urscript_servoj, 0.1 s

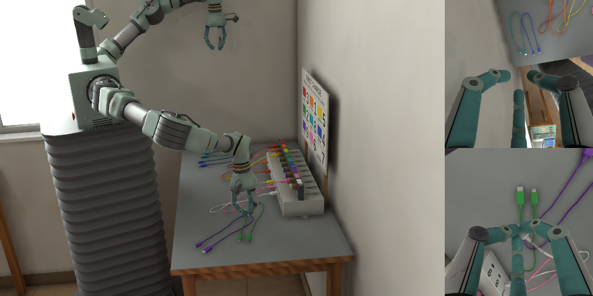R joints 76 74 -103 99 95 -78 -58, 412 -506 90, 4 -14 -99, -35 92 -14, 5, tips 0 -8 142, 11 3 143, -12 4 143. L joints 129 11 -132 43 -84 122 -110, 599 177 528, 0 0 -100, 0 -100 0, 30, tips 0 23 147, 20 -11 147, -20 -11 147. Torso joints 444. Camera -118 -1737 902, 32 86 -39, 93 -37 -7
servoj([1.3269, 1.2901, -1.8005, 1.7242, 1.6505, -1.3678, -1.0052]) # right
rq_move(246) # right
set_thumb([0.000, -0.008, 0.142]) # right
set_index([0.011, 0.003, 0.143]) # right
set_middle([-0.012, 0.004, 0.143]) # right
servoj([2.2513, 0.1844, -2.2991, 0.7557, -1.4668, 2.1377, -1.9258]) # left
rq_move(202) # left
set_thumb([0.000, 0.023, 0.147]) # left
set_index([0.020, -0.011, 0.147]) # left
set_middle([-0.020, -0.011, 0.147]) # left
set_torso([0.444])

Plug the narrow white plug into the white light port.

servoj([1.3484, 1.2840, -1.7992, 1.9387, 1.4332, -1.4547, -1.0315]) # right
rq_move(255) # right
set_thumb([0.000, -0.003, 0.139]) # right
set_index([-0.007, 0.000, 0.134]) # right
set_middle([0.006, -0.001, 0.133]) # right
servoj([2.2508, 0.1833, -2.2989, 0.7549, -1.4667, 2.1374, -1.9252]) # left
rq_move(200) # left
set_index([0.020, -0.012, 0.147]) # left
set_middle([-0.020, -0.012, 0.147]) # left
